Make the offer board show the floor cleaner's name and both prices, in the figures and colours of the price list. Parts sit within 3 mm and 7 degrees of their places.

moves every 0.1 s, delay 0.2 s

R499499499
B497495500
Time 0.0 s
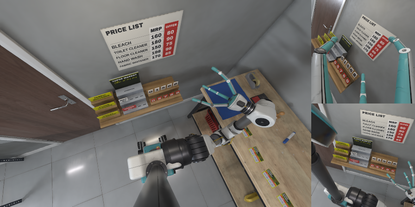C568 R564634334420507560559492580175t500404700i583548700m417548700e615716278

B490485500
B482472500
B478465500
B480467500
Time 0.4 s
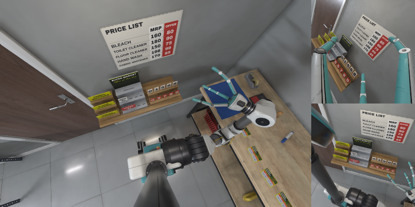C568 R566634335420507560559492580175t500404700i583548700m417548700e617716279

B486478500
hold
R486496497
hold
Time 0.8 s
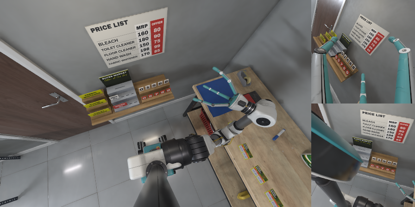C568 R564635335420506560560493580175t500404700i583548700m417548700e611717278

hold
hold
hold
hold
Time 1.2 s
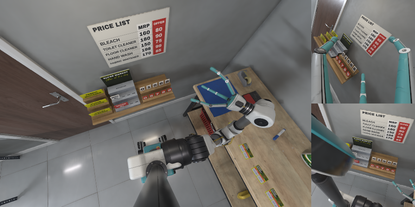C568 R563634334420507560559492580175t500404700i583548700m417548700e616716278

hold
hold
hold
hold
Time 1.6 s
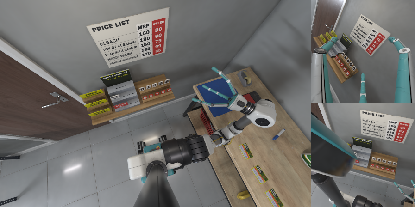C568 R564634334420507560559493580175t500404700i583548700m417548700e615716278

R490501499500499499500t500504500i496498500m504498500
R480503499500498498500t500510500i491495500m509495500
R465507499500496496500t500512500i490494500m510494500
R452509499500495494500t500511500i491495500m509495500
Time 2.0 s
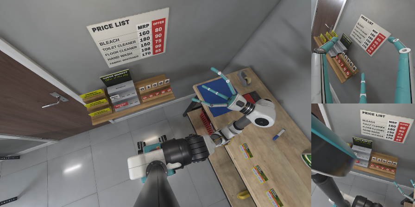C568 R563634334420507559559492580172t500407700i580546700m420546700e615716278

R441512499499493493500t500511500i491495500m510495500
R434514499499493492500t500511500i491495500m509495500
R430515499499492492500t500511500i491495500m509494500e508489506
R428516499500492492500t500511500i490494500m509494500
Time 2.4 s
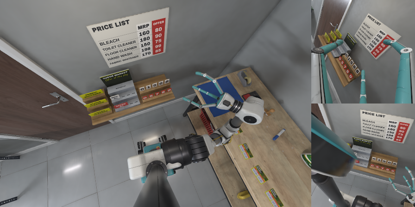C568 R547638334417513555554489584140t500424700i567538700m434538700e615716279

R428516498499492492500t500511500i490494500m510494500
R431515498499492492500t500511500i490494500m510495500
R449513499t500511500i490494500m510495500e496489532
R467508499500496497500t500511500i490494500m510494500e469512547
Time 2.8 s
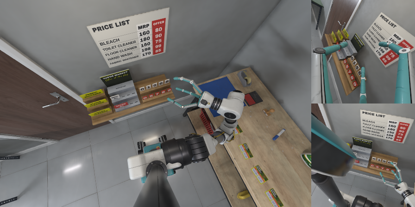C568 R524644334414521547545486588110t500439700i554531700m446531700e619710283

R480503499500498498500t500512500i490494500m510494500e443530563
R487501500t500512500i490494500m510494500e413535576
R489501500t500512500i490494500m510494500e383530587
R487500500500498498500t500512500i489494500m510494500e358515592
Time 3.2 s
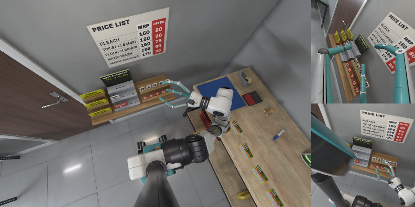C568 R513647334413525543541484590079t500455700i540523700m460523700e615708297

R485499499t500513500i489494500m511494500e379498573
Rt500513500i489494500m511494500e424490544
R494499496t500513500i489494500m511494500
R499499497500500498500t500506500i490494500m510494500
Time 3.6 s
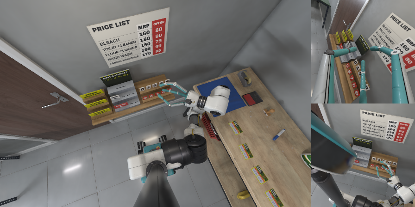C568 R510648334413525542539484591047t500472700i527515700m473516700e575715324

Rt500504500i495497500m505497500
Rt500504499i497498499m503498499
R499499498t500501500i499499500m501499500
hold
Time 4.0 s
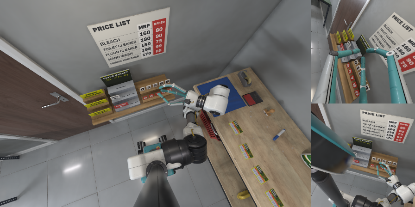C568 R510648334413527541538483591024t500482700i516509700m484510700e568713329

Rt500499500
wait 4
R498498498
R498497497
hold
hold
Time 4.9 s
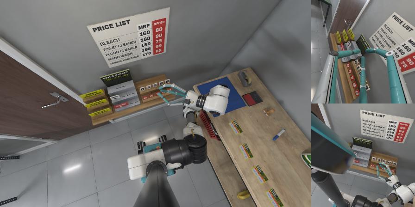C568 R509648334413527541538483591022t500483699i515508700m485509700e568713330

hold
R492501503500498499500e506506493
R483503508500496497500e513507489
R470505514499494494500e522504489
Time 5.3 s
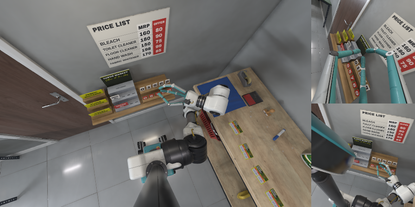C568 R509648333413527541538483591022t500483699i515508700m485509700e568712330

R459507517499492492500e528496492
R448510517499490490500e533486499
R439513515499489489500e533475506
R434514512499488488500e519469516
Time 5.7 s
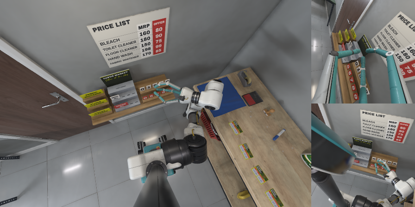C568 R502650337413533536532482593021t500483699i515508700m485509700e573712328

R432515508499488488500e493471523
R430515505499488488500e469476527
R429514501499488488500e453479528
R429514498499488487500e446480526
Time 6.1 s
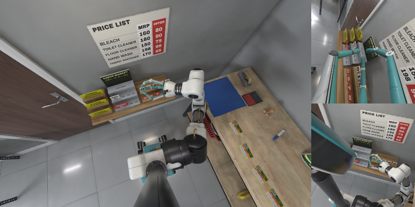C568 R482655341414545524517480597021t500483699i515508700m485509700e579702333

R429514496499487487500e444479523
R430514494499487487500e443479519
R430514493499488487500e443480515
R431514492500490489500e444483509
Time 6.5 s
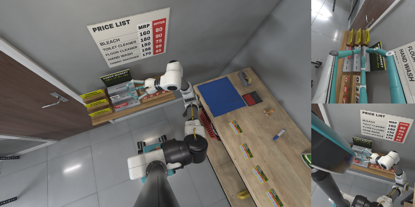C568 R460661341419557512501481598021t500483699i515508700m485509700e562695342

R431515491500492492500e446487504
R432516490e451494499
R432518490500498498500e455499495
R433520492e458502492
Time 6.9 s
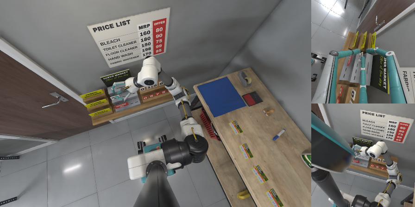C568 R438667338426568501486483597021t500483699i515508700m485509700e543689346

R434522493e461503490
R436525496e464506489
R437528498e466507487
R441534503e470510486
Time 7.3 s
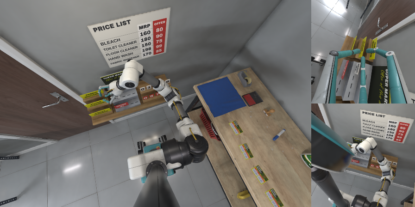C568 R417673336428569499483484597021t500483699i515508700m485509700e529688345

R446538507e476512486
R458540511e485515487
R470538514e492515489
R483532514e499514492
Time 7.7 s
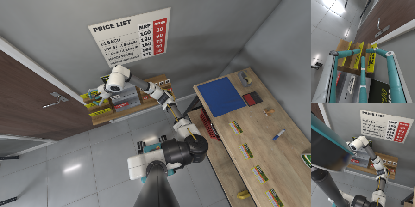C568 R397684337428570499483484597021t500483699i515508700m485509700e518690340

R490525512e502512495
R495515507
R498507503
hold
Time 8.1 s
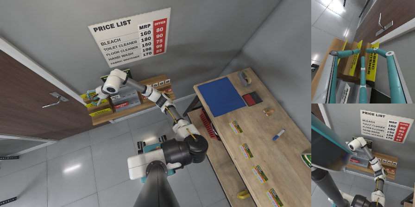C568 R390695342428569499483483597021t500483699i515508700m485509700e516694337

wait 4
R500500499
hold
hold
hold
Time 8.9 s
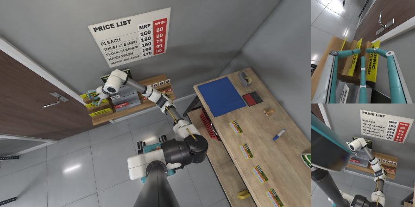C568 R390697343428569500484483597021t500483699i515508700m485509700e517695337

R499507497
R498514496
R498521497
R499524498501499500500
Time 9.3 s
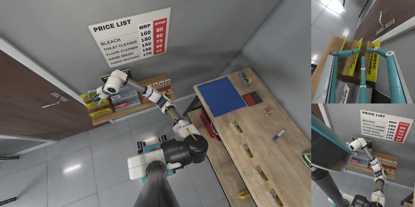C568 R390698343428569500484483597021t500483699i515508700m485509700e517696337

R499524498
R500523498e505514493
R500515499
R499508499
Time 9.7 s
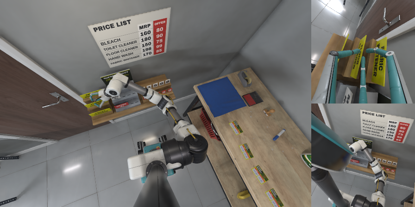C568 R389706342428569500483483597021t500483699i515508700m485509700e519699336

R499502499
hold
hold
Rt500502500i497498500m503498500
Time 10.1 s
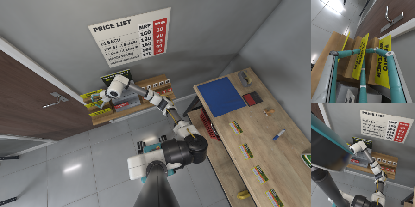C568 R389709342427569500483483597021t500483699i515508700m485509700e520702334

Rt500505500i495497500m505497500
Ri495497500m505497500
Rt500505500i495497500m505497500
Rt500505500i495497500m505497500
Rt500505500i495497500m505497500
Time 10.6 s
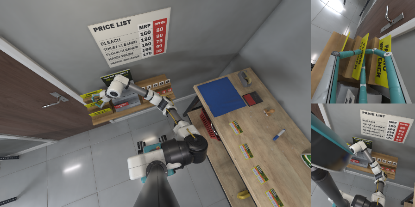C568 R389709342428569500483483597010t500488699i510505700m490506700e520702334

Rt500499500i494497500m506497500
Rt500506497i492495496m508495496
Rt500519492i478487488m521487488
Rt500530487i466480479m533480479
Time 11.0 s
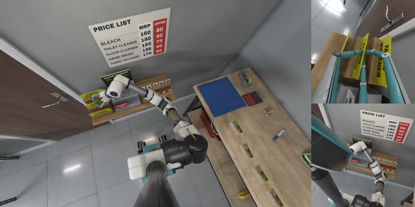C568 R389709342428569500483483597003t500489700i505504701m494504701e520702334

Rt500531486i464478477m536478477
Rt500530486
R500498499
R500493499
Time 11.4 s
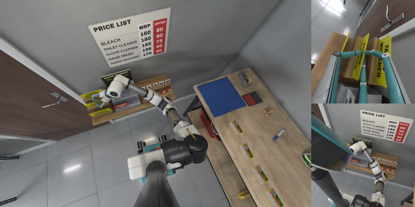C568 R389709342428569500483483597000t500493698i503503699m496503699e520702334

R500485499
R501476500
R503469502
R513465508500500499500
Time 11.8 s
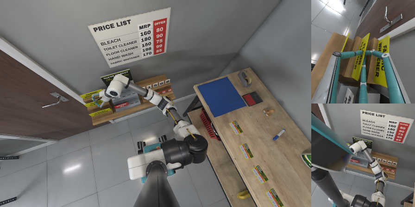C568 R389706342428569500483483597000t500493698i503504699m496504699e519701335

R525464517499500499500e510483513
R538469526e522488514
R547475533e531493513
R553482537499499499500e538495513
